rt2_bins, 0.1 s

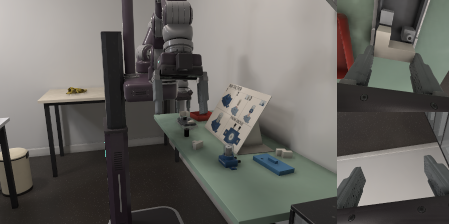R -35 -739 1144, -7 -38 -92, 100 -2 -6, 94. L 298 255 873, 1 0 -100, -100 -1 -1, 58. Base. Camera -210 -1278 1284, 25 94 -25, 97 -26 -1

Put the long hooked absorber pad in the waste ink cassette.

0 128 128 128 128 128 128 0 128 128 126 128 128 128 109 128 128 128
